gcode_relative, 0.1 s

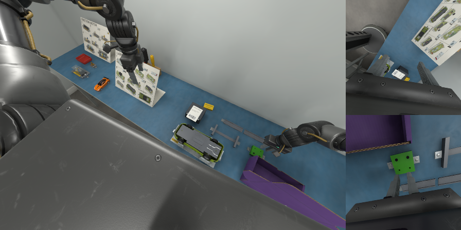R 514 -397 897, 0 0 -100, 11 99 0, 20. L 431 382 1220, 0 0 -100, 95 30 0, 80. Base. Camera 110 31 1616, 44 22 -87, 45 -89 0

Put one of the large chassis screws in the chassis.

T1 G91 G1 X-11.1 Y-2.5 Z-5.9
